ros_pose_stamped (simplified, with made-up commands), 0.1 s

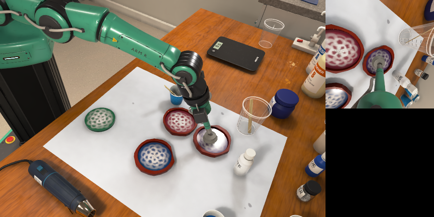R 395 661 8, 18 38 -91, 25 88 41, 0. Camera 770 396 615, -64 17 -75, 19 98 6
pose: {position: {x: 0.3947, y: 0.6612, z: 0.0082}, orientation: {x: 0.141, y: 0.967, z: 0.204, w: 0.064}}
gripper: {position: 0.0000}

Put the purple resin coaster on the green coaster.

pose: {position: {x: 0.3947, y: 0.6606, z: 0.0073}, orientation: {x: 0.142, y: 0.967, z: 0.203, w: 0.064}}
